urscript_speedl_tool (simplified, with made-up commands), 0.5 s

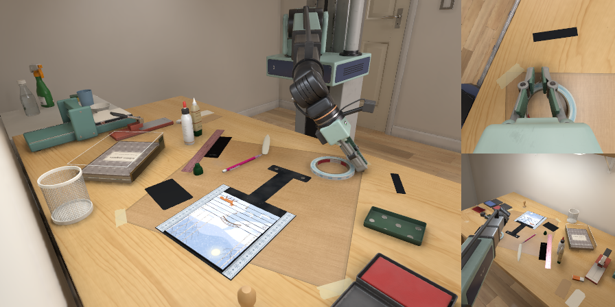R 307 361 644, 56 79 -24, -40 0 -92, 13. Camera 382, -2 44 90, 100 5 0

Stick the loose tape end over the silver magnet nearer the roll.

speedl(in_tool([-0.004, 0.002, -0.003, 0.00, 0.63, -0.01]), a=5)
rq_move(220)
